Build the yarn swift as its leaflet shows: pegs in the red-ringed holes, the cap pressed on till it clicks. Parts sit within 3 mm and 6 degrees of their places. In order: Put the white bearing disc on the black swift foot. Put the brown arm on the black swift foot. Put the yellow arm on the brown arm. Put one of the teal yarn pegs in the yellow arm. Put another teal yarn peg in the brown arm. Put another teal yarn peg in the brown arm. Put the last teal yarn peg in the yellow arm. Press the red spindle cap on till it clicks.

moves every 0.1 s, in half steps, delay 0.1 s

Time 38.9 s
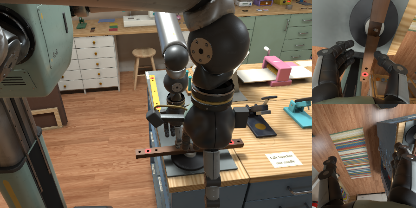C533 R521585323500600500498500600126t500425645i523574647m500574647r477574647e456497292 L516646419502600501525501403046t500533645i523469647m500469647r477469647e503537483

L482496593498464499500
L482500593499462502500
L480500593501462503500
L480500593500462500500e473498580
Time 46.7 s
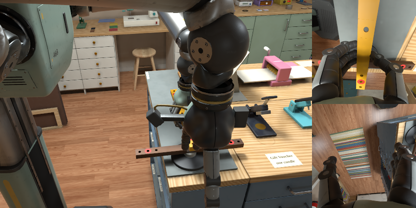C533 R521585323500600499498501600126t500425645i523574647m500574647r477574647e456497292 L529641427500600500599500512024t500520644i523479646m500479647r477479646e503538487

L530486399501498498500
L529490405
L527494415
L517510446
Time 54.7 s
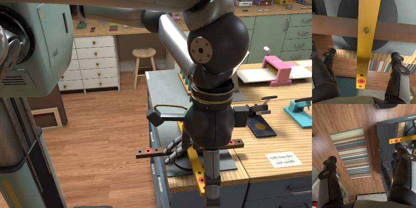C533 R521585323500600500498500600126t500425645i523574647m500574647r477574647e456497292 L531656399495600498599505513126t500575645i523399630m500426647r477398629e501551459

L496466503t500493500m500508500
L498452523500504500500t500490500m500510500
L498448555502508501500t500489500m500510500
L502460585504512502500t500491499m500510499e511460565
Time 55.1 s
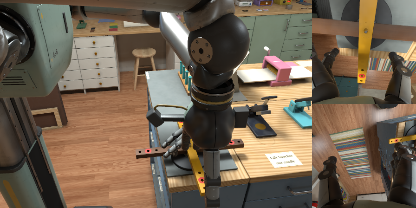C533 R521585323500600500498500600126t500425645i523574647m500574647r477574647e456497292 L532647404495600499599505510111t500565646i523398629m500437647r477397629e503545466

L501476605504516502500t500493499m500511499
L500486613504518500500t500494500m500511500
L500488611504518500500t500494500m500511500
L500490611504518500500t500493500m500511501
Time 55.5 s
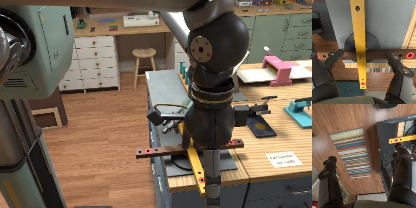C533 R521585323500600500498500600126t500425645i523574647m500574647r477574647e456498293 L532643428496600503600504497091t500558645i523398629m500449647r477397629e503538485

L500490608504516500500t500492500m500512500
L500490611504516500500t500491500m500512500
L501490609504518500500t500491500m500512500
L501490609504518500500t500491500m500511500e480474561
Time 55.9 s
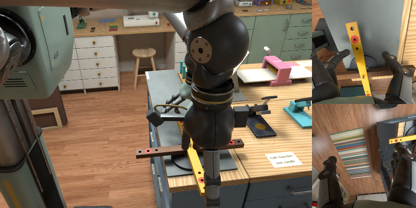C533 R521585323500600500498500600126t500425645i523574647m500574647r477574647e455498293 L533641451498600506599503484069t500550645i523398629m500463647r477397629e499534502

L500490611504518500500t500491500m500512500e475478566
L500490611505518498500t500491500m500510500e472480564
L499492610505516498500t500491500m500505500e467484564
L501488609504516497500t500490500m500504500
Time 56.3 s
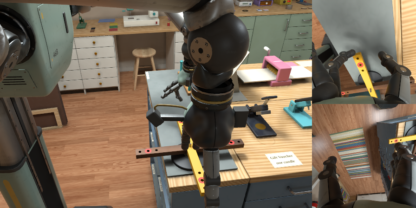C533 R521585323500600500498500600126t500425645i523574647m500574647r477574647e456497292 L534639476500599510596503471048t500540645i523398629m500474647r477397629e492529517

L501488609503518499500t500489500
L500490611504518500500t500488500
L500490608504518497500t500495499i500500501m500508498r500501501
L501490609504518495500m500501500r500499500e455510558
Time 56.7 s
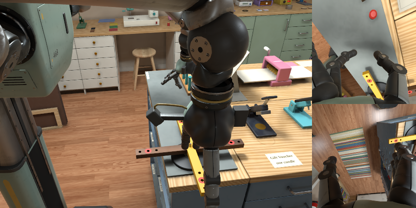C533 R521585323500600500498500600126t500425645i523574647m500574647r477574647e456497292 L535637500503599513591503458034t500529645i523397629m500477647r477397629e483527531

L500492606504516497500t500497499m500499500e455516554
L501492609504516497500t500493499m500505499r500501501e451518552
L502490607504518497500t500484496i500502502m500521492r500504503e455512543
L500490606504518497500t500499500i500498498m500498500r500500499e454516540
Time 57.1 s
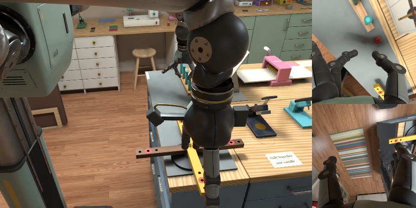C533 R521585323500600500498500600126t500425645i523574647m500574647r477574647e456497292 L536636524507599515585502447022t500524644i523399631m500484645r477399631e471530543

L501488609504518495500t500500501m500493502r500498498e453516538
L501490609504518495500t500505502m500486504r500496496e456512532
L503490606503518495500e464512525
L502490607504518495500i500497497r500496496e467518522
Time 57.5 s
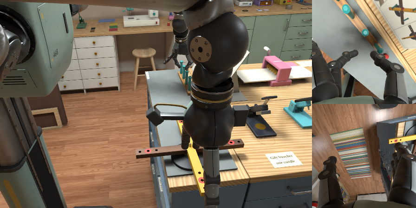C533 R521585323500600500498500600126t500425645i523574647m500574647r477574647e456497292 L537633549512598516577501436029t500524645i523399631m500478646r477401632e461533551

L503490606504518495500r500496496e478512514
L502490607502516496500r500496496
L502488607503518495500
L500492602503518495500
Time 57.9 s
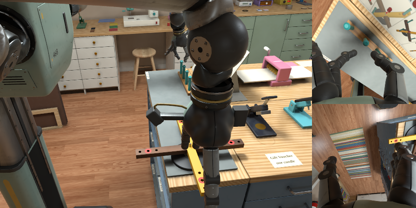C533 R521585323500600499498501600126t500425645i523574647m500574647r477574647e456497293 L538632573517597516567500426030t500525645i523399631m500477646r477402633e455535554

L501500596503516495500
L500514566504510497500r500496496
L500528529503504499500
L498524504
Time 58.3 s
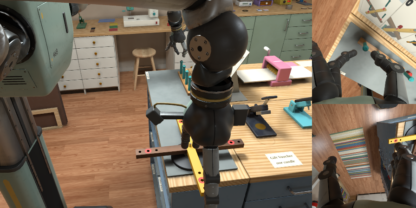C533 R521585324500600499498501600126t500425645i523574647m500574647r477574647e456497293 L538635588520597515561500421031t500525645i523399631m500477646r477402633e457538553

L497508496
Lr500496496
hold
hold
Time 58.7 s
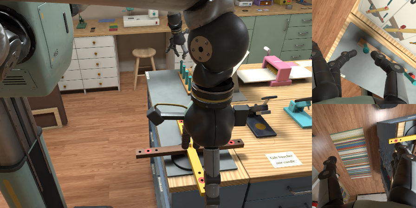C533 R521585323500600499498501600126t500425645i523574647m500574647r477574647e456497292 L538637588520597516561500421031t500525645i523399631m500477646r477402633e457538553

hold
Lr500496496
L500498496
L500496496
hold
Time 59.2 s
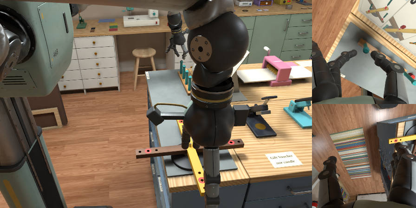C533 R521585324500600499498501600126t500425645i523574647m500574647r477574647e456497293 L538637587520597516561500421031t500525645i523399631m500477646r477402634e457538553

Lr500496496
hold
L499502497
L500512496
L503524495501500498500
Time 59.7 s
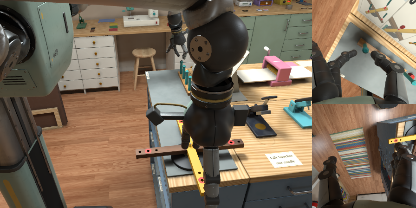C533 R521585324500600499498501600126t500425645i523574647m500574647r477574647e456497293 L538637587520597516561500421031t500525645i523399631m500477646r477403634e458539553

L502532496r500496497
L499536497
L496532498
L496524498r500496496
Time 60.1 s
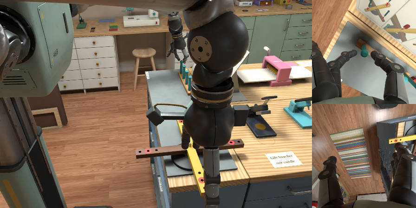C533 R521585324500600499498501600126t500425645i523574647m500574647r477574647e456497293 L539645587520597516561500421031t500525645i523399631m500477646r477401633e460542552

L496510498
Lr500496497
hold
Lt500498500i500498498m500502500r500497497
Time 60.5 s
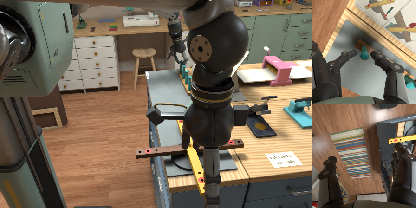C533 R521585324500600499498501600126t500425645i523574647m500574647r477574647e456497292 L539648587521597516561500421031t500525645i523399631m500477646r477400631e460543552

Lt500495500m500505500
hold
Lt500495500m500505500
Lt500495500m500505500
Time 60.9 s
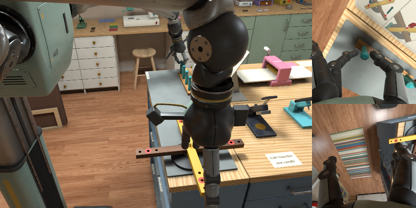C533 R521585324500600499498501600126t500425645i523574647m500574647r477574647e456497293 L539647587521597516561500421023t500521645i523400632m500480646r477398629e460543552

Lt500495500m500505500
Lt500495500m500505500
Lt500495500m500505500
Lt500495500m500505500
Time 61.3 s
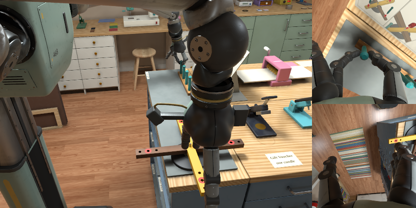C533 R521585324500600499498501600126t500425645i523574647m500574647r477574647e456497293 L539647587521597516561500421013t500516645i523400632m500486647r477398629e460543552

Lt500493497i500498498m500512495r500501501
Lt500481490i500501500m500529483r500505504
Lt500471483i500504503m500542470r500506505
Lt500472483i500506504r500506505
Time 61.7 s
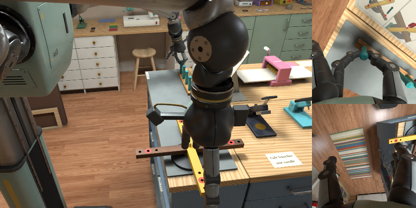C533 R521585324500600499498501600126t500425645i523574647m500574647r477574647e456497293 L539647587521597516561500421007t500513644i523404635m500488646r477401632e460543552

Lt500471482i500505504m500542469r500506505
Li500503502m500543468r500507505
Lr500507505
L499498497i500501500r500507504
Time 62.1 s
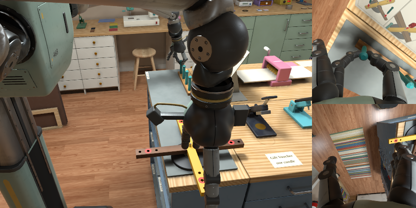C533 R521585324500600499498501600126t500425645i523574647m500574647r477574647e456497293 L539648587521597516561500421007t500512644i523411640m500488646r477409638e460543552

L499492497i500502501r500507504
L499474497i500504503r500507504
L497452496i500506503r500507504
L496424494i500504502r500507504
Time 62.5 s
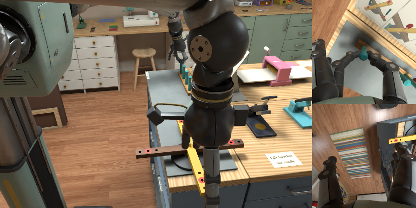C533 R521585324500600499498501600126t500425645i523574647m500574647r477574647e456497293 L539642587521597516561500421007t500512644i523413642m500488646r477416642e459541552

L495404487500502500500i500501500
L497398470500506500500i500502501
L495408449499508502500i500504502e480458506
L494428424499512502500
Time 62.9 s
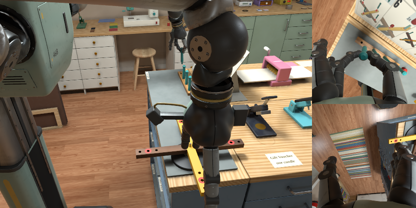C533 R521585324500600499498501600126t500425645i523574647m500574647r477574647e456497293 L539622581522596515558500419007t500512644i523417643m500488646r477421645e452532555

L494452404499516502500
L495476394500518500500
L494492391500518500500
L492502390499518502500
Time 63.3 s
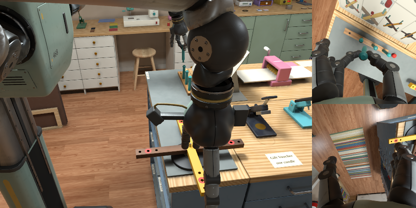C533 R521585323500600499498501600126t500425645i523574647m500574647r477574647e456497293 L538615558523596513547500412007t500512644i523420644m500488646r477421645e449530556

L492506390499518502500
L493504388500518500500e523490489
L494504391498518499500e527486486
L493504393497518501500
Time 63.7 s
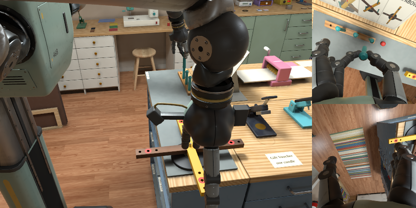C533 R521585323500600499498501600126t500425645i523574647m500574647r477574647e456497293 L538617534525596510535500406007t500512644i523420644m500488646r477421645e453529554

L493504393499518502500
L494504391500518500500
L493504393500518500500
L494504391498518499500
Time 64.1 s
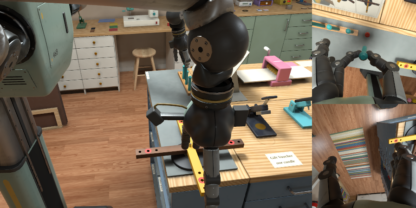C533 R521585323500600499498501600126t500425645i523574647m500574647r477574647e456497293 L537618510526596506521501402007t500512644i523420644m500488646r477421645e462527549

L493504393500518500500e556486458
L494504391500518500500e559482450
L495504389500518500500
L494504391500518500500
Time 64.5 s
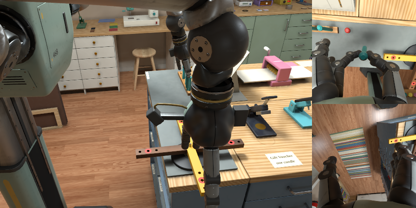C533 R521585323500600499498501600126t500425645i523574647m500574647r477574647e456497293 L536620485526597503508501400007t500512644i523420644m500488646r477421645e475524539

L495504394498518499500
L493506393498518499500
L494504395500518500500
L495504394500518500500e552496418
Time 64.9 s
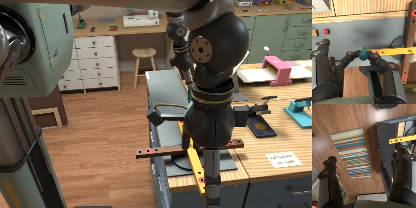C533 R521585323500600499498501600126t500425645i523574647m500574647r477574647e456497293 L535621461526597499494500400007t500512644i523420644m500488646r477421645e487524525

L496504392500518500500e547494414
L494504391500518500500
L495504394498518499500
L494506391498518499500
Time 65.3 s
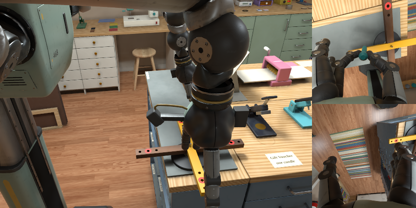C533 R521585323500600500498500600126t500425645i523574647m500574647r477574647e456497293 L534623437525597495480500402007t500512643i523420644m500488646r477421645e497524506

L495504394498518499500
L494504395500518500500
L495504394500518500500
L495504394499518497500
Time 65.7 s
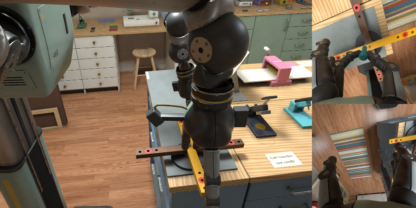C533 R521585323500600499498501600126t500425645i523574647m500574647r477574647e456497293 L534624412524597492467500406007t500512643i523420644m500488646r477421645e502526486

L495506394499518497500
L495504394500518500500
L496504396500518500500
L496506401498518499500
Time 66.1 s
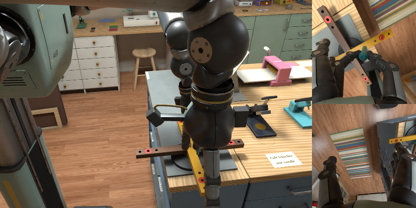C533 R521585323500600500498500600126t500425645i523574647m500574647r477574647e456497293 L533626388523597489455500411007t500512643i523420644m500488646r477421645e502528465

L496512414498514499500
L497524450498508499500
L497528483499504497500
L497516501
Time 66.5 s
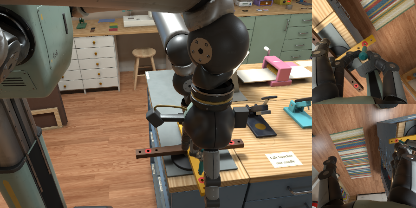C533 R521585323500600500498500600126t500425645i523574647m500574647r477574647e456497293 L533631375522597487448500414007t500512643i523420644m500488646r477421645e500533453

L498504504
hold
hold
hold
